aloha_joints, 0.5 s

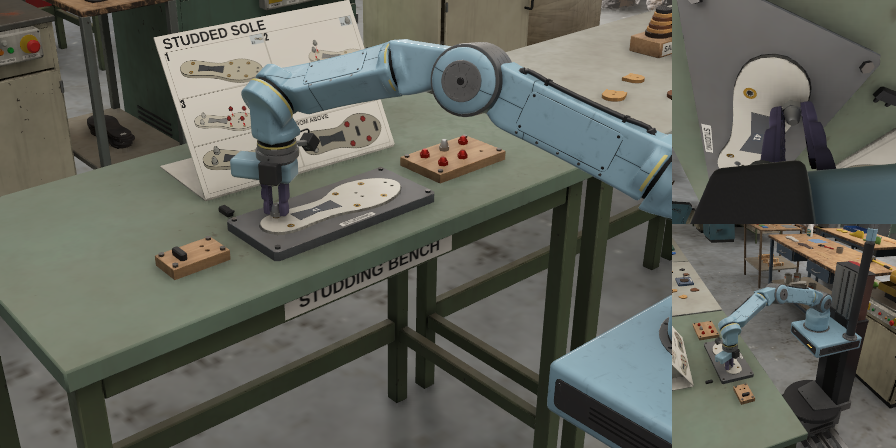R joints -18 65 15 44 -39 86 -118, 707 273 920, 0 0 -100, 85 53 0, 17. Torso joints 528. Base. Camera -480 1065 1608, 71 -54 -45, -62 -79 -3
[-0.314, 1.136, 0.263, 0.771, -0.689, 1.495, -2.053, 0.23, 0.528, 0.000, 0.000, 0.000]

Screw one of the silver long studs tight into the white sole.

[-0.318, 1.137, 0.256, 0.768, -0.683, 1.496, -2.021, 0.00, 0.528, 0.000, 0.000, 0.000]
